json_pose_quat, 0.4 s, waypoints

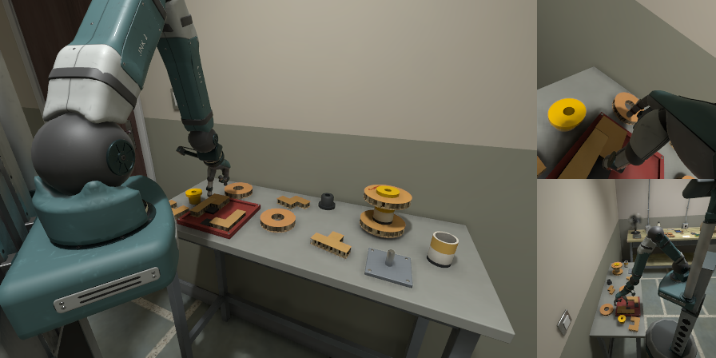R 352 372 76, -11 14 -98, 81 58 -1, 54, tips 15 0 124, 15 94 125, 6 43 74. Base. Camera 113 -414 439, 45 81 -38, 87 -49 -1
{"arm": {"position": [0.352, 0.372, 0.076], "rotation": [0.080, -0.455, -0.886, -0.036], "gripper": 0.054, "thumb": [0.015, 0.000, 0.124], "index": [0.015, 0.094, 0.125], "middle": [0.006, 0.043, 0.074]}, "base": [0.000, 0.000, 0.000]}

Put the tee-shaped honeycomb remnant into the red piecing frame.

{"arm": {"position": [0.352, 0.371, 0.175], "rotation": [0.079, -0.455, -0.886, -0.036], "gripper": 0.055, "thumb": [0.015, -0.001, 0.124]}}
